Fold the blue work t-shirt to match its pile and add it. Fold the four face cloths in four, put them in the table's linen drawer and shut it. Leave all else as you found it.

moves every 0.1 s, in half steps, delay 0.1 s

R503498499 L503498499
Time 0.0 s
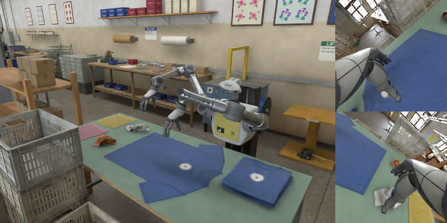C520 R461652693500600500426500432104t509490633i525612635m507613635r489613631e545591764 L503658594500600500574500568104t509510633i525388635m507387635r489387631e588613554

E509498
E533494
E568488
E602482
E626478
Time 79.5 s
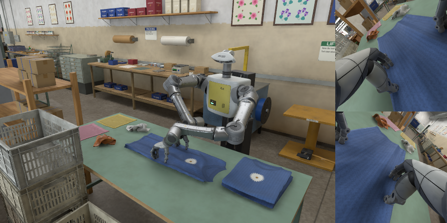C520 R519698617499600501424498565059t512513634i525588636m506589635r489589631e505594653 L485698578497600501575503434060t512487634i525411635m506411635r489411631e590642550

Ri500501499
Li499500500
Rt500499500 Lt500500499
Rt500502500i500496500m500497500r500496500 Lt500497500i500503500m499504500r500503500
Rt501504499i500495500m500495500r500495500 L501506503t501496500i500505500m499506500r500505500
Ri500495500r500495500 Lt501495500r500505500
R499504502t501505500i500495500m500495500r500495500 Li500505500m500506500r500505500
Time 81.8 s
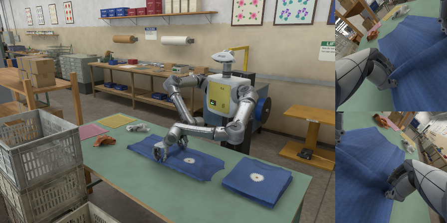C520 R519698617499600501424498565023t515526635i525566635m506565636r489557632e505594653 L484698578497600501575503434020t514474635i525438636m506439636r489439631e590642550

Ri500495500 Lt501491499i500507499m500506499r500505500
Rt500502500i500495500m500495500 Lt501492499i500506499m500506499r500506500
Ri500494500m500494500r500499500 L503506502t500497500i500505499m500506500
Ri500494499m500494499 Lt501490498i499504499m500503499
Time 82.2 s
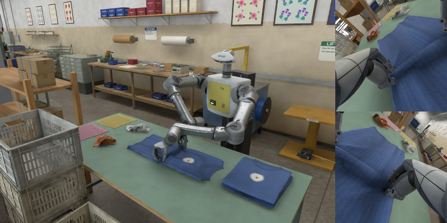C520 R519698617499600501424498565014t515530635i525561636m506559636r489552631e505594653 L484698578497600501575503434008t515469635i525445636m506444636r489446632e590642550

R501504503i500493499m500494499 Lt503477493i497510496m500506496
Ri500494499m500495499 Lt504466488i496516493m499509495
Lt504465486i496517492m499510495
Rt502516496i498495497m500497498 Lt504466486i498518492
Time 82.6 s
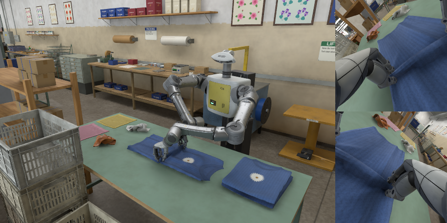C520 R519698617498600502424498565009t515529635i526555636m507554636r489551631e505594653 L485698578497600501575503434004t516467634i523447635m507446635r489448632e590642550

Rt503528492i496489495m499493496 Lt504466486i499519491
Rt504537487i496485493m499491495 Lt504465486m499511495
Rt504534487 Lt504465486
Rt504533487i498483492m499490495 Lt504465486
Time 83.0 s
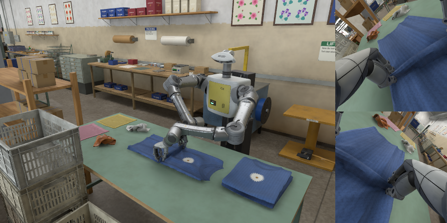C520 R519698617498600502424498565003t516534634i522554635m506553635r489551631e505594653 L485698578497600501575503434003t516466635i525448635m508446636r489447632e590642550

Rt504533486i501482492m499489495 Lt504464486
Rt504533486 Lt504464486
R501506503t504534486 Lt504464486
Rt504534486 Lt504464485m496512494
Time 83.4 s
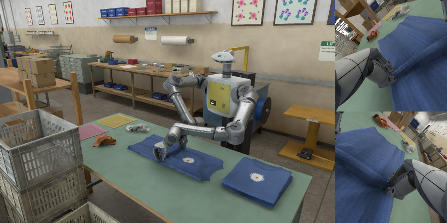C520 R519698617498600502424498565002t516534635i525552635m505553636r489552632e505594653 L485698578497600501575503434003t516466635i525448635m509446636r489447632e590642550

R501504503t504535486 Lt504464485
Rt504535486 Lt504464485
Rt504535486 Lt504464485
Rt504535486 Lt504464485
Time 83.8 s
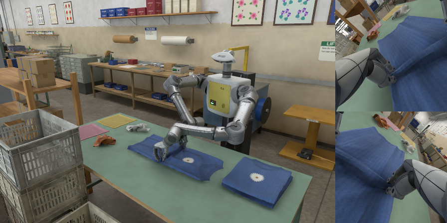C520 R519698617498600502424498566002t516534635i526552635m505553636r489552632e505594653 L485698578497600501575503434003t516466635i526447635m502447636r489449631e590642550

Rt504535486 Lt504464485
Rt504535486 Lt504464485
Rt504535486 Lt504464485
Rt504535486 Lt504464485
Rt504535486 Lt504464485
Rt504535486 Lt504464485
Rt504535486 Lt504464485
Rt504535486 Lt504464485
Rt504535486 Lt504464485
Rt504535486 Lt504464485
Rt504535486 Lt504464485
Rt504535486 Lt504464485
Rt504535486 Lt504464485
Rt504535486 Lt504464485
Rt504535486 Lt504464485
Rt504535486 Lt504464485
Rt504535486 Lt504464485
Rt504535486 Lt504464485
Rt504535486 Lt504464485
Rt504535486 L501504503t504464485
R499500504t504535486 L501500503t504464485
R499494504t504535486 L502494501499500497500t504464485
R501484503498502499500t504535486 L502484501t504464485
R501472503t504535486 L501470503498500496500t504464485
R501460503498500499500t504535486i494483492 L501460503498500496500t504464485
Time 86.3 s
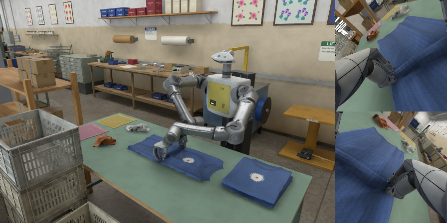C520 R519697617499600501425498566002t516534635i526552635m505554637r489552632e505593654 L485697578498600501575502434003t516466635i526447635m502447636r489449631e590641550

R502454504498500499500t504535486 L502452504t504464485
R501448503t504535485r500495497 L501448503t504464485
R501448503t504536485 L501446503t504464485
R501446503t504536485 L501446503t504464485
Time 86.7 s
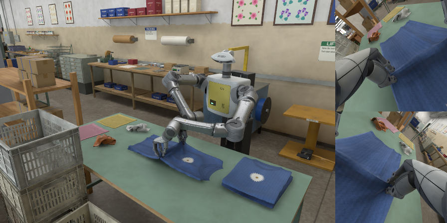C520 R519688617500600500425500566002t516534635i526551635m505554637r489552632e504587656 L485688578500600500575500434003t516466635i526447635m502447636r489449631e589636548

R501446503t504536485 L501444503t504464485
R502446504t504536485 L501444503t504464485
R502448504t504536485 L501444503t504464485
R501446503t504536485 L501446503t504464485
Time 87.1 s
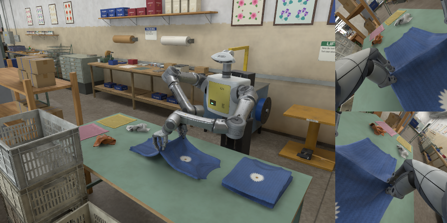C520 R519677617500600500425500566002t516534635i526552635m505554637r488551631e503579659 L485677578500600500575500434003t516466635i526447635m502447636r489449631e589631547

R501446503t504536485 L499446502t504464485
R501446503t504536485 L499444502t504464485
R502446504t504536485 L501446503t504464485e491468499
R501446503t504536485 L501446503t504464485
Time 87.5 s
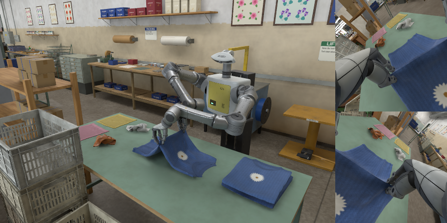C520 R519667617500600500425500566002t516534635i526552635m505554637r488551631e504572662 L485667578500600500575500434003t516466635i526447635m502447636r489449631e588625546

R501446503t504536485 L501446503t504464485
R501448503t504536485 L501446503t504464485
R502446501t504536485 L501444503t504464485
R502446504t504536485 L501444503t504464485
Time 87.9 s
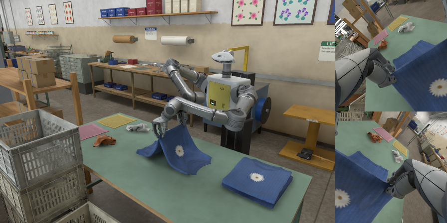C520 R519656617500600500425500566002t516534635i526552635m505554637r488551631e504566666 L485656578500600500575500434003t516466635i526447635m502447636r489449631e587619546

R501446503t504536485e507470514 L501446503t504464485
R501446503t504536485e510470514 L501446503t504464485
R501446503t504536485 L501444503t504464485
R502446504t504536485e510470514 L501444503t504464485
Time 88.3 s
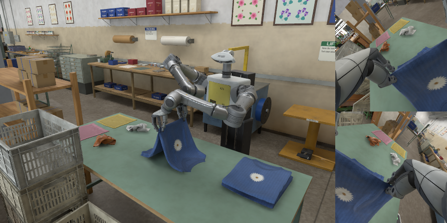C520 R519645617500600500425500566002t516534635i526552635m505554637r488551631e506559669 L484645578500600500575500434003t516466635i526447635m502447636r489449631e586613546

R501446503t504536485e520460513 L501446503t504464485
R501446503t504536485e524458514 L501446503t504464485
R501446503t504536485e517468514 L501444503t504464485
R501446503t504536485e517470514 L502444504t504464485
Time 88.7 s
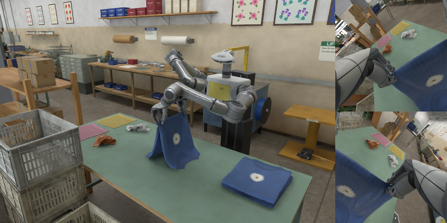C520 R519634617500600500425500566002t516534635i526552635m505554637r488551631e510551672 L484634577500600500575500434003t516466635i526447635m502447636r489449631e585608546

R501446503t504536485e524464514 L501444503t504464485
R501446503t504536485e527464513 L501444503t504464485
R502444504t504536485e518472512 L501444506t504464485
R502446504t504536485e517476514 L499444504t504464485
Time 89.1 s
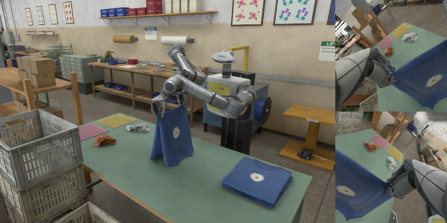C520 R519623617500600500425500566002t516534635i526552635m505554637r488551631e514543676 L484623577500600500575500434003t516466635i526447635m502447636r489449631e583601547

R501448503t504536485e525470512 L501448503t504464485
R501452503t504536485e527472511 L501452503t504464485
R501456503t504536485e520478509 L501456503t504464485
R502466504t504536485e517484507 L501464503t504464485
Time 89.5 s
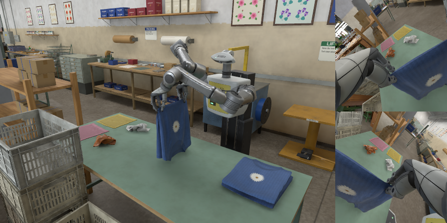C520 R519614617500600500425500566002t516534635i526552635m505554637r488551631e519536679 L484614577500600500575500434003t516466635i526447635m502447636r489449631e581595549

R499474504t504536485e517486504 L501474503t504464485
R501482503t504536485e516488501 L502482504t504464485
Rt504536485e513494499 L502490504t504464485
Rt504536485 Lt504464485
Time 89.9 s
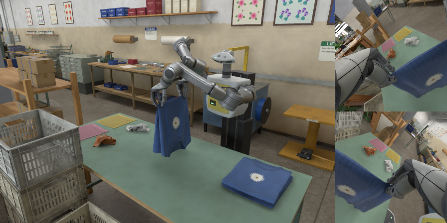C520 R519607617500600500425500566002t516534635i526552635m505554637r488551631e523533680 L484607577500600500575500434003t516466635i526447635m502447636r489449631e580592550

Rt504536485 Lt504464485
Rt504536485 Lt504464485
Rt504536485 Lt504464485
Rt504536485 Lt504464485
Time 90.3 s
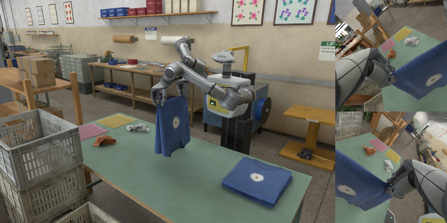C520 R519607617500600500425500566002t516534635i526552635m505554637r488551631e524532681 L484607577500600500575500434003t516466635i526447635m502447636r489449631e580592550

Rt504536485 Lt504464485
Rt504536485 Lt504464485
Rt504536485 Lt504464485
Rt504536485 Lt504464485
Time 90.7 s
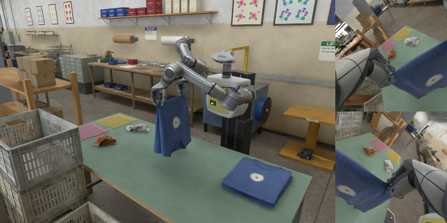C520 R519607617500600500425500566002t516534635i526552635m505554637r488551631e524532681 L484607577500600500575500434003t516466635i526447635m502447636r489449631e580592550

Rt504536485 Lt504464485
Rt504536485 Lt504464485
Rt504536485 Lt504464485
Rt504536485 Lt504464485
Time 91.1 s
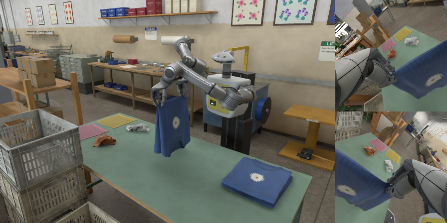C520 R519607617500600500425500566002t516534635i526552635m505554637r488551631e524532681 L484607577500600500575500434003t516466635i526447635m502447636r489449631e580592550

Rt504536485 Lt504464485
Rt504536485 Lt504464485
Rt504536485 Lt504464485
R501496506500498500500t504536485 L502496504500498500500t504464485
R500496507498496499500t504536485 L503496502498496499500t504464485
R498494511498494499500t504536485 L506494502498494499500t504464485
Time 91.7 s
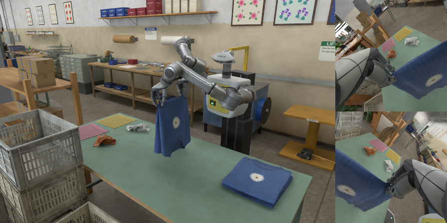C520 R519607617500600500425500566002t516534635i526552635m505554637r488551631e524532681 L484607577500600500576500435003t516466635i526447635m502447636r489449631e580592550

R495494514497490498500t504536485 L509494504498490496500t504464485
R493492517498486496500t504536485 L514492505498486496500t504464485
R493492522496484495500t504536485r500497499 L518492505496484495500t504464485
R493492524496482495500t504536485 L524490504496482495500t504464485
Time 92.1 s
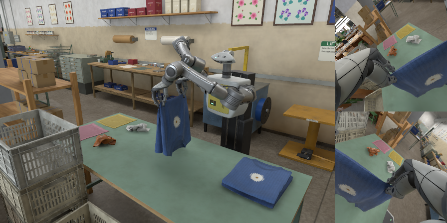C520 R518606619502600499420502559002t516534635i526551635m505554637r488550630e522531685 L487606577503600499581497441003t516466635i526447635m502447636r489449631e582591549

R492492526496478495500t504536485 L527490506496480495500t504464485e523482491
R494492527497478493500t504536485 L529490507496478495500t504464485
R494492527497478493500t504536485 L530490509494478494500t504464485
R495492528496478492500t504536485 L529492510496478492500t504464485
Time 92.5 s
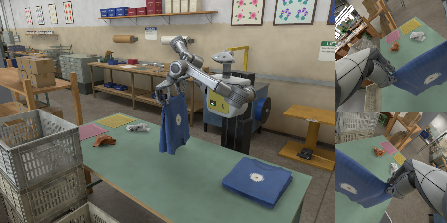C520 R517605624507600497412507547002t516534635i526551635m505554637r488550631e518530693 L492605578506600497588493453003t516466635i526447635m502447636r489449631e587588547

R495492528496478492500t504536485 L531492511497478493500t504464485
R494492530497478493500t504536485 L532492514497478493500t504464485
R495492528497478493500t504536485 L535492516498478492500t504464485
R497492529497478493500t504536485e479502541 L537492517498478492500t504464485
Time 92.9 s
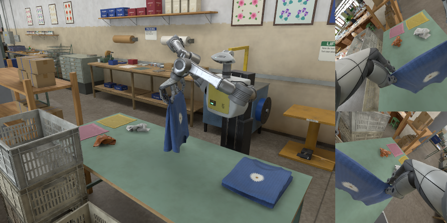C520 R516604629512599496406513532002t516534635i526551635m505554637r488550631e512530703 L499604580512599496594487468003t516466635i526447635m502447636r489449631e592585546

R497492529497478493500t504536485r501497499 L537492517498478492500t504464485
R498490528500478493500t504536485 L535490519498478492500t504464485
R498492528500478493500t504536485 L537490520498478492500t504464485
R497494527498478492500t504536485 L537492520498478492500t504464485
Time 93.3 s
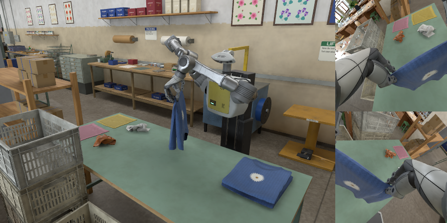C520 R516602634517599497403517519002t516534635i526551635m505554637r489550631e508530712 L505603582517598497597483481003t516466635i526448635m502447636r489449631e596581545

R498494528498478492500t504536485 L538494523498478492500t504464485
R499494526500478493500t504536485 L539496524500478493500t504464485
R499498526500478493500t504536485 L541496525500478493500t504464485
R500498524500478493500t504536485 L541498525500478493500t504464485
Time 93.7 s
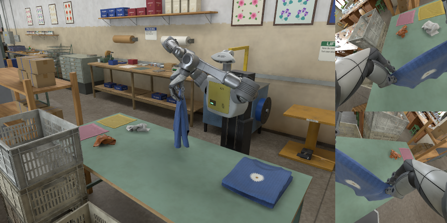C520 R515601639522597500403522503002t516535635i526551635m505554637r489549631e504532721 L513602586522597499597478497003t516466635i526448635m502447636r489449631e599578545

R500500524500478493500t504536485 L540498527501478491500t504464485
R500498524501478491500t504536485 L541498528501478491500t504464485
R502498526501478491500t504536485e486514532 L542496531501478491500t504464485
R503498524501478491500t504536485 L542498531501478491500t504464485
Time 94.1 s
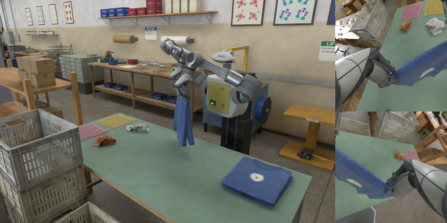C520 R515602644528596504405528486002t516535635i526551635m505554637r489549631e500536728 L523602592528596504595472514003t516466635i526448635m502447636r489449631e602575545

R504498522500478493500t504536485 L543496534501478491500t504464485
R504498522502478494500t504535485 L544498532501478491500t504464485
R504500522502478494500t504535485 L541498532503478492500t504464485
R505500521503480492500t504535485 L541498532502478494500t504464485
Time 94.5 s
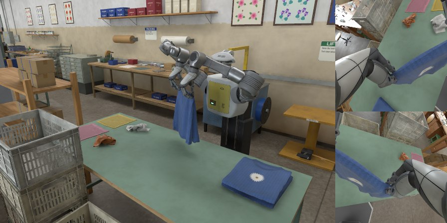C520 R516601649531594510410533472002t516535635i526551635m505554637r489549631e498539734 L531602599532594510590467528003t516466635i526448635m502447636r489449631e604571546

R507498519503480492500t504535485 L540498534502478494500t504464485
R507498519503480492500t504535485 L541498535503480492500t504464485
R507498519502480494500t504535485 L541498535504480493500t504464485
R507500519503480495500t504535485 L538496533504482493500t504464485
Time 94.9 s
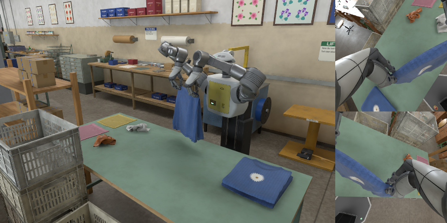C520 R517601653534592516417538460001t516535635i526552635m505554637r489549631e495542738 L539602606534593516583462541003t516466635i526448635m502447636r489449631e606567547

R508498517503482495500t504535485 L535498531503482495500t504464485
R507498512503486495500t504535485 L528498526502486494500t504464485e507480507
R506498509502488497500t504535485 L523498520501488496500t504464485e504484508
R506500506501492498500t504535485 L517498514502492497500t504464485
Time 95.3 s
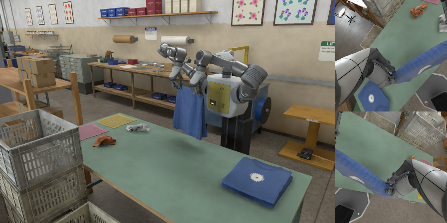C520 R518601656535591522423542451001t516535635i526551635m505554637r489549631e494544741 L546602612535591522577459549002t516466635i526448635m502447636r489449631e608563548

R504500505501496498500t504535485 L510498509t504464485
R503498502501498498500t504535485 L506498506501498498500t504464485
Rt504535485 Lt504464485
Rt504535485 Lt504464485
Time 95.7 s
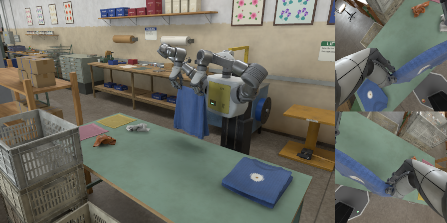C520 R518602657535590524425543449001t516535635i526551635m505554637r489549631e493545741 L547601613535591524575457551002t516466635i526448635m502447636r489449631e608561549

Rt504535485 Lt504464485
Rt504535485 Lt504464485
Rt504535485 Lt504464485
Rt504535485 L503498499t504464485
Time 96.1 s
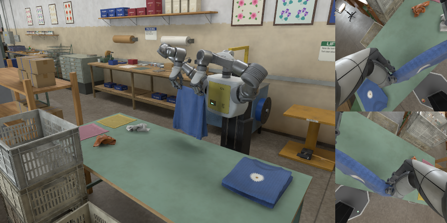C520 R518601657535590524425543449001t516535635i526551635m505554637r489549631e493545741 L547601613535590524575457551002t516466635i526448635m502447636r489449631e608561549

R503498499t504535485 Lt504464485
Rt504535485 L504498501t504464485
Rt504535485 Lt504464485
Rt504535485 Lt504464485
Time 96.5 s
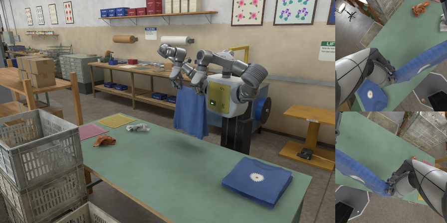C520 R518601656535590524425543449001t516535635i526551635m505554637r489549631e493545741 L548601613535590524575457551002t516466635i526448635m502447636r489449631e608561549

Rt504535485 Lt504464485
Rt504535485 Lt504464485
Rt504535485 Lt504464485
Rt504535485 Lt504464485
Rt504535485 Lt504464485
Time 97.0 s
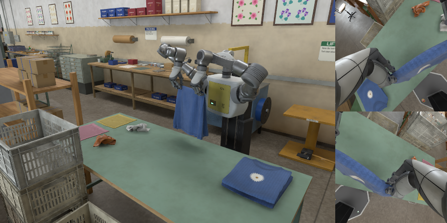C520 R518601656535590524425543449001t516535635i526551635m505554637r489549631e493545741 L548601613535590524575457551002t516466635i526448635m502447636r489449631e608561549

Rt504535485 Lt504464485
Rt504535485 Lt504464485
Rt504535485 Lt504464485
Rt504535485 Lt504464485 E511499
Rt504535485 Lt504464485 E534499
Rt504535485 Lt504464485 E567498
Rt504535485 Lt504464485 E601497
Rt504535485 Lt504464485 E630496
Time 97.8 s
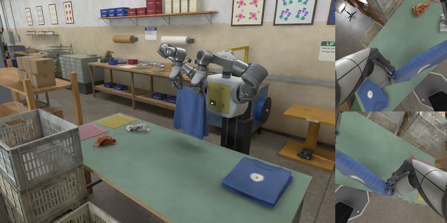C520 R518601656535590524425543449001t516535635i526551635m505554637r489549631e493545741 L548601613535590524575457551002t516466635i526448635m502447636r489449631e608561549

Rt504535485 Lt504464485 E649496
Rt504535485 Lt504464485 E659496
Rt504535485 Lt504464485 E657496
Rt504535485 Lt504464485 E644496
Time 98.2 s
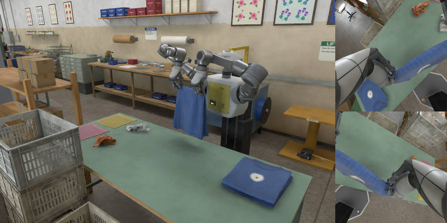C520 R518601656535590524425543449001t516535635i526551635m505554637r489549631e493545741 L548601613535590524575457551002t516466635i526448635m502447636r489449631e608561549

Rt504535485 Lt504464485 E621497
Rt504535485 Lt504464485 E589498
Rt504535485 Lt504464485 E553499
Rt504535485 Lt504464485
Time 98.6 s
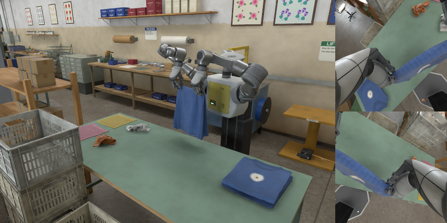C520 R518601656535590524425543449001t516535635i526551635m505554637r489549631e493545741 L548601613535590524575457551002t516466635i526448635m502447636r489449631e608561549

Rt504535485 Lt504464485
Rt504535485 Lt504464485
Rt504535485 Lt504464485
Rt504535485 Lt504464485
Rt504535485 Lt504464485
Rt504535485 Lt504464485 E497500
Rt504535485 Lt504464485 E483500
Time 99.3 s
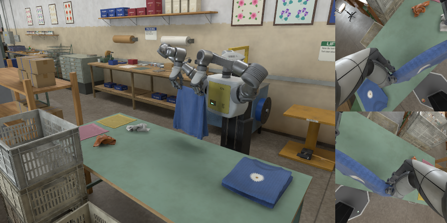C520 R518601656535590524425543449001t516535635i526551635m505554637r489549631e493545741 L548601613535590524575457551002t516466635i526448635m502447636r489449631e608561549

Rt504535485 Lt504464485 E456501
Rt504535485 Lt504464485 E423502
Rt504535485 Lt504464485 E390503
Rt504535485 Lt504464485 E364504
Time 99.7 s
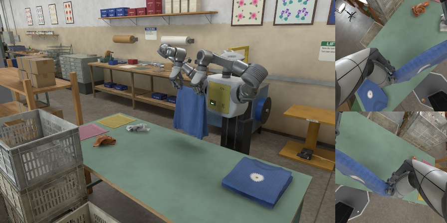C520 R518601656535590524425543449001t516535635i526551635m505554637r489549631e493545741 L548601613535590524575457551002t516466635i526448635m502447636r489449631e608561549

Rt504535485 Lt504464485 E347504
Rt504535485 Lt504464485 E340504
Rt504535485 Lt504464485 E346504
Rt504535485 Lt504464485 E362504
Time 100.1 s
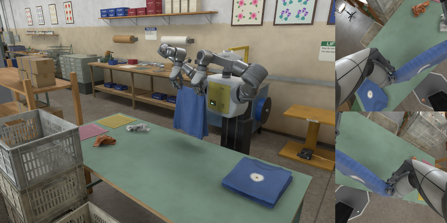C520 R518601656535590524425543449001t516535635i526551635m505554637r489549631e493545741 L548601613535590524575457551002t516466635i526448635m502447636r489449631e608561549

Rt504535485 Lt504464485 E388503
Rt504535485 Lt504464485 E422502
Rt504535485 Lt504464485
Rt504535485 Lt504464485
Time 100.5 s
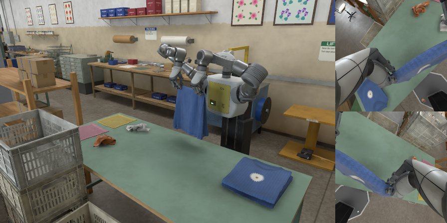C520 R518601656535590524425543449001t516535635i526551635m505554637r489549631e493545741 L548601613535590524575457551002t516466635i526448635m502447636r489449631e608561549

Rt504535485 Lt504464485
Rt504535485 Lt504464485
Rt504535485 Lt504464485
Rt504535485 Lt504464485
Rt504535485 Lt504464485
Rt504535485 Lt504464485 B500501500
Rt504535485 Lt504464485 B498507502
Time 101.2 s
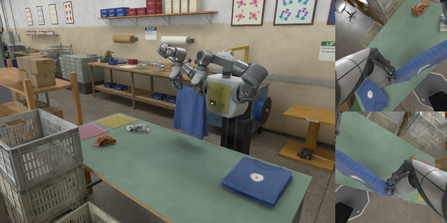C520 R518601656535590524425543449001t516535635i526551635m505554637r489549631e493545741 L548601613535590524575457551002t516466635i526448635m502447636r489449631e608561549

Rt504535485 Lt504464485 B495515505
Rt504535485 Lt504464485 B492525508
Rt504535485 Lt504464485 B490534511
Rt504535485 Lt504464485 B488542514
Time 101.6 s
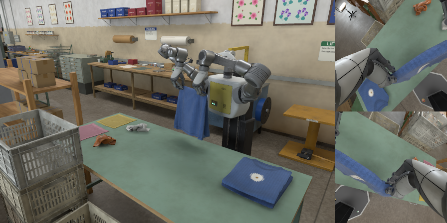C520 R522602653535590524426543448001t516535635i526551635m505554637r489549630e497545736 L552601610535590524574457552002t516466635i526448635m502447636r489449631e615561546

Rt504535485 Lt504464485 B485549517
Rt504535485 Lt504464485 B483555519
Rt504535485 Lt504464485 B481561521
Rt504535485 Lt504464485 B480565522
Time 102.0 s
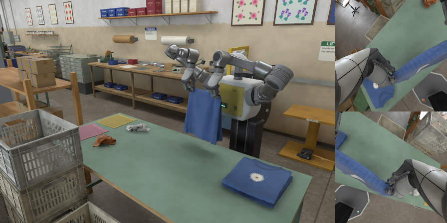C520 R540602635534590526428543445001t516535635i526551635m505554637r489549630e511545717 L572602593534590526571457555002t516466635i526448635m502447636r489449631e637561533

Rt504535485 Lt504464485 B479568523
Rt504535485 Lt504464485 B478570524
Rt504535485 Lt504464485 B478571524
Rt504535485 Lt504464485 B478571524
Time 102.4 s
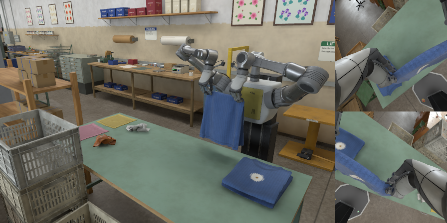C520 R564601615532590528431543441001t516535635i526551635m505554637r489549630e532545693 L598601576532590528568457559002t516466635i526448635m502447636r489449631e670561517

Rt504535485 Lt504464485 B479569523
Rt504535485 Lt504464485 B479566523
Rt504535485 Lt504464485 B481562521
Rt504535485 Lt504464485 B482557520
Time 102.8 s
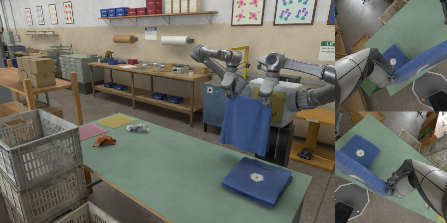C520 R596601590530590531436543436001t516535635i526551635m505554637r489549630e556545669 L633601553530590530564457564002t516466635i526447635m502447636r489449631e705561502

Rt504535485 Lt504464485 B485551517
Rt504535485 Lt504464485 B487544515
Rt504535485 Lt504464485 B489537512
Rt504535485 Lt504464485 B491528510
